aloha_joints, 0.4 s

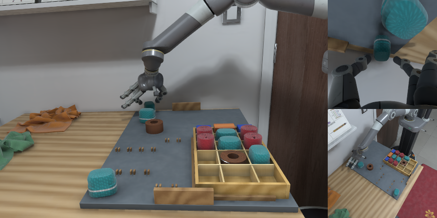R joints 5 69 4 57 -59 52 -14, 850 -164 92, 27 -46 -84, 89 46 2, 61, tips 0 -43 176, 30 123 159, 0 41 178, -30 121 160. Torso joints 810. Camera 504 932 423, 23 -92 -31, -97 -22 -6
[0.085, 1.196, 0.074, 0.994, -1.038, 0.913, -0.250, 0.40, 0.000, -0.043, 0.176, 0.030, 0.123, 0.159, 0.000, 0.041, 0.178, -0.030, 0.121, 0.160, 0.810]

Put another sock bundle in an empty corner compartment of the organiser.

[0.082, 1.217, 0.069, 0.986, -1.039, 0.898, -0.234, 0.29, 0.000, -0.031, 0.176, 0.030, 0.125, 0.157, 0.000, 0.029, 0.178, -0.030, 0.125, 0.157, 0.810]
